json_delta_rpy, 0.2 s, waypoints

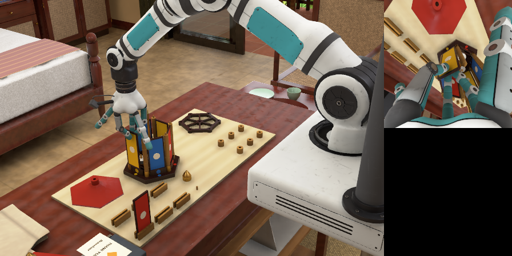R 692 3 175, 0 0 -100, 0 -100 0, 5, tips 0 -9 147, 109 -36 133, 7 9 147, -7 8 147, -109 -36 133. Base. Camera -240 844 875, 56 -68 -49, -78 -62 -4

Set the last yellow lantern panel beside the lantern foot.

{"arm": {"position": {"x": -2.4, "y": -3.3, "z": 0.3}, "rotation": {"roll": 0.3, "pitch": 0.3, "yaw": 0.7}, "grip": 0.00, "thumb": {"thumb_x": 0.0, "thumb_y": 2.8, "thumb_z": -1.4}, "index": {"index_x": 0.0, "index_y": -0.1, "index_z": 0.2}, "middle": {"middle_x": -2.0, "middle_y": -1.8, "middle_z": -1.3}, "ring": {"ring_x": 1.9, "ring_y": -2.7, "ring_z": -1.5}, "little": {"little_x": -0.3, "little_y": -0.2, "little_z": -0.1}}}
